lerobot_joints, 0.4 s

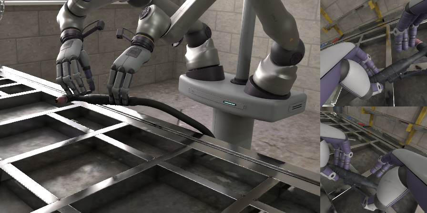R joints -12 61 47 24 48 -33, 684 -9 142, -16 39 -91, 81 58 10, 63, tips 16 11 137, 26 91 138, 6 91 138, -15 92 134. L joints -20 45 107 -99 42 134, 640 81 129, 17 -8 -98, -85 -51 -10, 21, tips 17 -28 137, 24 -66 138, 6 -65 138, -13 -64 133. Camera 1239 919 437, -64 -71 -30, -75 66 5
{"right_j1.pos": -11.6, "right_j2.pos": 61.0, "right_j3.pos": 46.8, "right_j4.pos": 24.3, "right_j5.pos": 48.1, "right_j6.pos": -33.3, "right_grip.pos": 60, "right_thumb_x.pos": 16.5, "right_thumb_y.pos": 11.3, "right_thumb_z.pos": 137.1, "right_index_x.pos": 26.1, "right_index_y.pos": 90.9, "right_index_z.pos": 138.2, "right_middle_x.pos": 5.5, "right_middle_y.pos": 91.3, "right_middle_z.pos": 138.0, "right_ring_x.pos": -15.5, "right_ring_y.pos": 92.1, "right_ring_z.pos": 134.0, "left_j1.pos": -19.9, "left_j2.pos": 44.8, "left_j3.pos": 106.7, "left_j4.pos": -99.5, "left_j5.pos": 42.3, "left_j6.pos": 133.7, "left_grip.pos": 20, "left_thumb_x.pos": 16.9, "left_thumb_y.pos": -27.8, "left_thumb_z.pos": 136.6, "left_index_x.pos": 23.7, "left_index_y.pos": -65.6, "left_index_z.pos": 137.8, "left_middle_x.pos": 5.5, "left_middle_y.pos": -65.0, "left_middle_z.pos": 137.7, "left_ring_x.pos": -13.0, "left_ring_y.pos": -64.3, "left_ring_z.pos": 132.8}

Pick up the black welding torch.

{"right_j1.pos": -11.8, "right_j2.pos": 61.6, "right_j3.pos": 49.5, "right_j4.pos": 25.5, "right_j5.pos": 45.0, "right_j6.pos": -34.9, "right_grip.pos": 47, "right_thumb_x.pos": 16.6, "right_thumb_y.pos": 20.1, "right_thumb_z.pos": 136.1, "right_index_x.pos": 25.8, "right_index_y.pos": 83.3, "right_index_z.pos": 137.2, "right_middle_x.pos": 5.5, "right_middle_y.pos": 85.6, "right_middle_z.pos": 137.1, "right_ring_x.pos": -15.3, "right_ring_y.pos": 86.2, "right_ring_z.pos": 134.0, "left_j1.pos": -19.9, "left_j2.pos": 44.7, "left_j3.pos": 106.8, "left_j4.pos": -99.6, "left_j5.pos": 42.2, "left_j6.pos": 133.7, "left_grip.pos": 6, "left_thumb_x.pos": 17.2, "left_thumb_y.pos": -61.7, "left_thumb_z.pos": 124.6, "left_index_x.pos": 22.7, "left_index_y.pos": -47.4, "left_index_z.pos": 130.6, "left_middle_x.pos": 5.5, "left_middle_y.pos": -54.5, "left_middle_z.pos": 132.7, "left_ring_x.pos": -13.0, "left_ring_y.pos": -61.9, "left_ring_z.pos": 131.8}
